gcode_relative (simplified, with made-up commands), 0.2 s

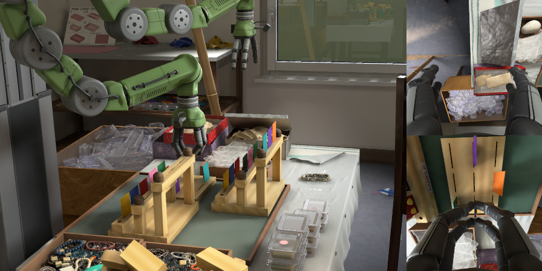R 358 185 96, 0 1 -100, -100 -3 0, 0, tips 18 -5 147, 18 8 147, -18 7 146, -18 -6 146. L 383 669 293, 0 0 -100, 0 -100 0, 126, tips 18 74 147, 18 -74 147, -18 -74 147, -18 74 147. Base. Camera 980 -1340 621, -34 90 -27, 94 35 -3

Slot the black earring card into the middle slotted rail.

T1 G91 G1 X0.9 Y-28.4 Z30.8 A0.4 B-0.3 C0.0 S0.0
T1 M100 (thumb) 0.0 1.7 -0.5
T1 M100 (index) 0.0 -1.5 -1.4
T1 M100 (middle) 0.0 -1.6 -0.7
T1 M100 (ring) 0.0 1.4 -0.8
